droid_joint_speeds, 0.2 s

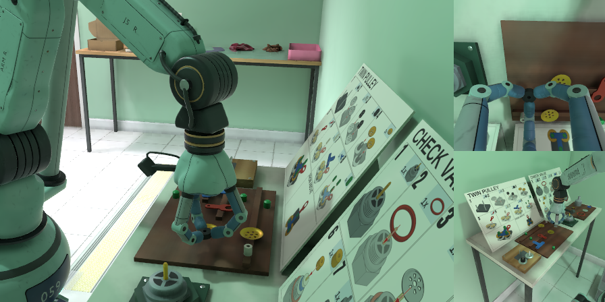R joints 14 2 108 4 56 -84, 414 -91 32, 1 0 -100, 37 93 1, 17, tips 0 -17 132, 14 8 132, -14 8 132. Torso joints 72. Base. Camera 598 -665 397, -24 91 -34, 96 27 3

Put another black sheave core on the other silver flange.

[-0.30, -0.26, -0.02, -0.09, 0.26, 0.35, 0.98, 0.000, 0.000, 0.000, 0.000, 0.000, 0.000, 0.000, 0.000, 0.000, 0.000, 0.000, 0.000, 0.00]
